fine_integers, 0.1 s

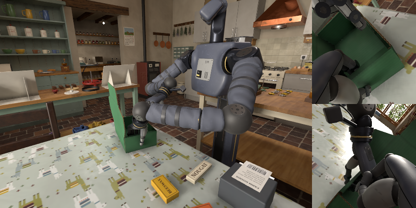R 450 63 129, 26 20 -94, 88 35 32, 0, tips 31 56 85, 17 53 126, 6 44 82, -10 41 79, -24 41 77. L 525 98 36, 0 0 -100, 3 100 0, 3, tips 15 -41 122, 19 -59 125, 5 -59 124, -13 -58 120, -28 -57 109. Base. Camera 699 728 433, -35 -88 -30, -93 38 -1
44953,6295,12905,16563,24929,4862,0,3140,5603,8503,1675,5337,12599,562,4415,8205,-1026,4084,7918,-2387,4085,7749,52484,9762,3587,542,31389,36,316,1489,-4095,12178,1902,-5935,12465,451,-5889,12446,-1299,-5780,12014,-2774,-5704,10902,0,0,0

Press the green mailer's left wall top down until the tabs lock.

44985,6301,12886,16562,24934,4860,0,2251,4626,8114,1717,4864,12450,616,4333,7630,-992,4015,6629,-2122,3857,6273,52422,9709,3376,531,31409,64,0,1813,-7102,10560,1947,-3967,11588,482,-5081,12126,-1232,-5417,11866,-2742,-5721,10885,0,0,1
